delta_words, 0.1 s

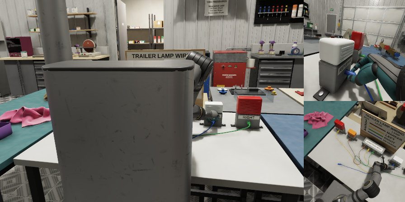R 297 423 1031, 30 76 58, 95 -24 -17, 4, tips 12 29 104, 13 53 105, 5 37 53. Base. Camera 463, -1 29 96, 100 3 0

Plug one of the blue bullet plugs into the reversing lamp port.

R away 1 tipaway 0 open 2t500498500i500501500m500500500 B500500500
